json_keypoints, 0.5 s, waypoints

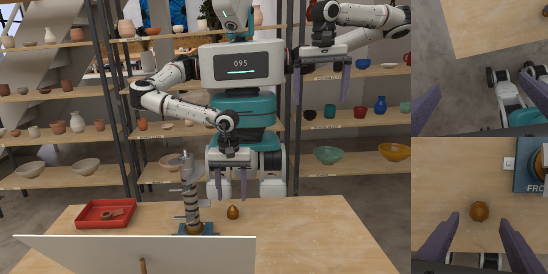R 429 -38 80, 0 0 -100, -5 -100 0, 66. L 300 249 358, 0 0 -100, 0 -100 0, 128. Base. Camera 1204 22 587, -92 -16 -35, -14 99 -8
{"right": {"points": [428.9, -38.6, 200.4, 431.1, 4.4, 80.5, 427.2, -81.2, 80.3]}, "left": {"points": [300.0, 249.3, 477.9, 300.1, 175.3, 357.9, 300.1, 323.3, 357.9]}, "base": [0.0, 0.0, 0.000]}

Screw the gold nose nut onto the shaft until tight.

{"right": {"points": [430.3, -37.9, 137.2, 433.1, 5.1, 17.3, 427.9, -80.4, 17.1]}, "left": {"points": [299.9, 249.4, 477.9, 300.1, 175.4, 357.9, 300.1, 323.4, 357.9]}, "base": [-0.2, 0.0, 0.000]}
